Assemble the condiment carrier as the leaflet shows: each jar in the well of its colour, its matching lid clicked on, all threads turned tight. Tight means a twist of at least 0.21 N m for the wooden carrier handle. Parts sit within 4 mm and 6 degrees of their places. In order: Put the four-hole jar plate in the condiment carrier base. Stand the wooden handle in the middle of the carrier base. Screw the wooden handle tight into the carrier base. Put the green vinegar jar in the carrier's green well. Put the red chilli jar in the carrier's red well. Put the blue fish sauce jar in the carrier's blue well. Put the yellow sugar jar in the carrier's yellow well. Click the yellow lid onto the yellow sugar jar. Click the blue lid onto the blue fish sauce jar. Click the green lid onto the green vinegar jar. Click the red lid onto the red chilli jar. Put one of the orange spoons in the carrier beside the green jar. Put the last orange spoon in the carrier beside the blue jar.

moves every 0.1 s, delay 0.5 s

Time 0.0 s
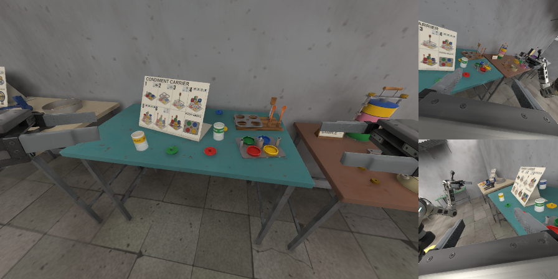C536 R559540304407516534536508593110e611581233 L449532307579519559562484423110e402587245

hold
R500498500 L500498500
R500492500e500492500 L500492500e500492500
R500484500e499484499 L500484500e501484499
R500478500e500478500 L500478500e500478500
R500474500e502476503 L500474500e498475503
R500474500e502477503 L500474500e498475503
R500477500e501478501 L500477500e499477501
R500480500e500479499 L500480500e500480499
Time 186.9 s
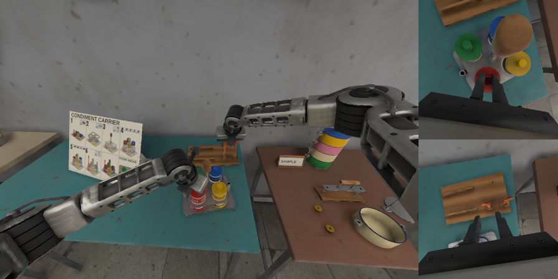C536 R522603379497590544600500506032e578530314 L492615328519593531586500448016e419573276

L499498499
L499493499
L500493499
hold
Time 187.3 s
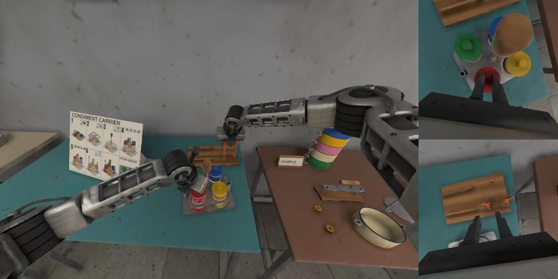C536 R522603380497590544600500506032e578530315 L492615328519593532586500448016e419573277

hold
R500510504 L500502500
R499520509 L500505500
R499525512 L500505500
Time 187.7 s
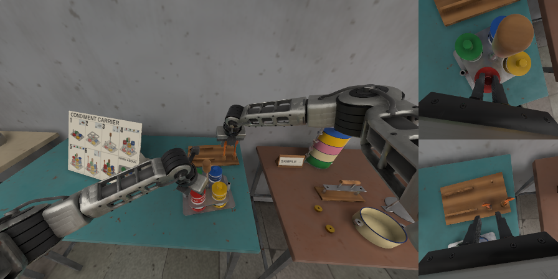C536 R522603379497590544600500506032e578530314 L491614327518593531586500448016e418572276

R499526513
R499525512
R499523511 L500500500500500500520
R499519509
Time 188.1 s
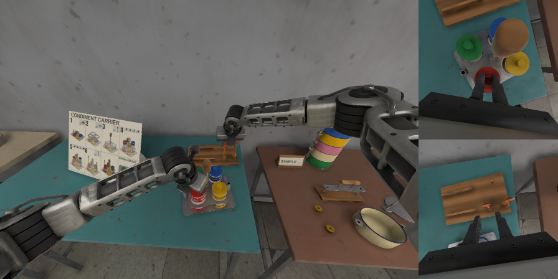C536 R522605380497590544600500506032e577531314 L491613327518593531586500448016e418572276

R499514506 L500499500
R500507504 L500493500
R500503501500501500468 L500486500
L500484500
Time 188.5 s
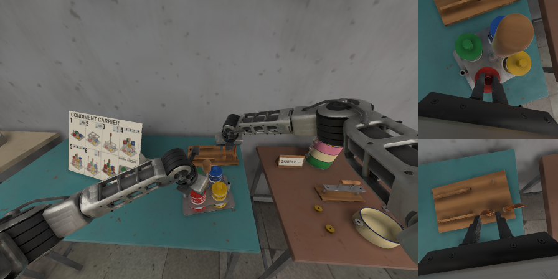C536 R522616385497590543600500506032e571538316 L491614327518593531586500448016e419573276

L500487500
L500493500
hold
hold
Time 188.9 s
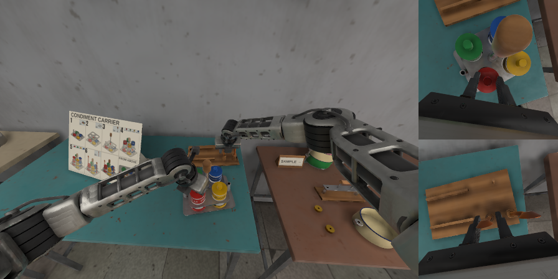C536 R522622388497590543600500506032e568542316 L491613327518593531586500448036e419572276

L500500500
hold
hold
R500488500 L489493499500498500524
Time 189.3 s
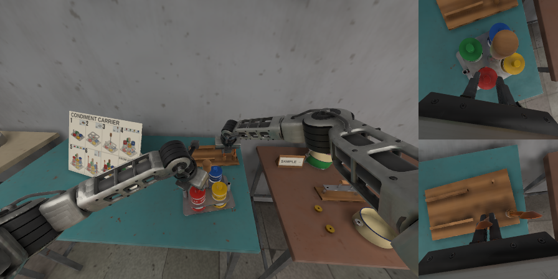C536 R522622388498590544600500505007e567543316 L491608327518593531586500448036e418570278

R499474500e506482500 L476486499501496500500
R494462499501499500500 L463479498502495499500
R489457497 L455477497502494499500
R477460492501499500500 L450479497502493500500
R467467485501499500500 L449482496501492500500
R462474477501498500500 L447486496501492500500
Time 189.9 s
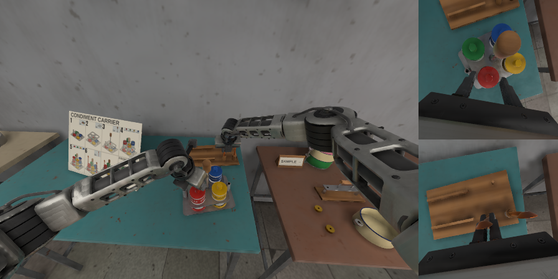C536 R522618388498590544600500505007e568542316 L488606327518593531587500450060e417570277

R464478470501498500500 L445491496502493500500
R468482464501498500500 L446497496502493500500
R470484460e491483499 L450501497502493500500
R472487458500498500500 L460503498502494500500
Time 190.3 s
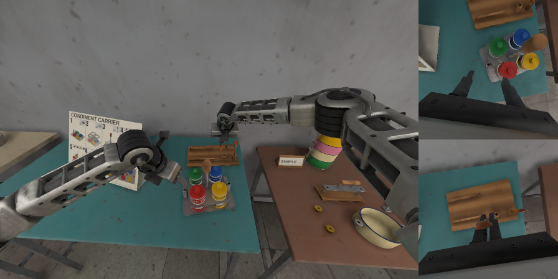C536 R514602386497589545600500507007e569532316 L469597326515592536591501459060e403566271

R474491456 L472504498501496500500
R475498455499498500500 L486503499
R476504455499498500500
R476513457499498500500 L500500500
